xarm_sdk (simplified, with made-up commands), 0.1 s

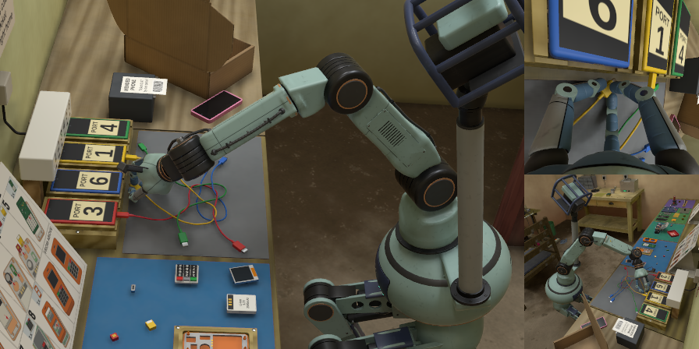R 660 16 19, 48 -52 -71, -41 -85 35, 11, tips 0 -17 146, 5 3 145, -15 9 146. Base. Camera 555 1529 1227, -9 -79 -61, -99 5 9
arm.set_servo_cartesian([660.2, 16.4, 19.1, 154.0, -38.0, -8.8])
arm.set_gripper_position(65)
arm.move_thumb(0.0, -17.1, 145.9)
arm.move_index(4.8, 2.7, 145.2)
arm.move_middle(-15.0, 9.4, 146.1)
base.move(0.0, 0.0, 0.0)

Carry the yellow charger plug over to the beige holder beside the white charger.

arm.set_servo_cartesian([653.3, 16.6, 20.1, 154.0, -37.5, -6.3])
arm.set_gripper_position(0)
arm.move_thumb(0.0, -11.2, 143.9)
arm.move_index(-1.1, -0.7, 141.7)
arm.move_middle(-7.6, 3.8, 142.6)
base.move(0.2, 0.0, 0.0)
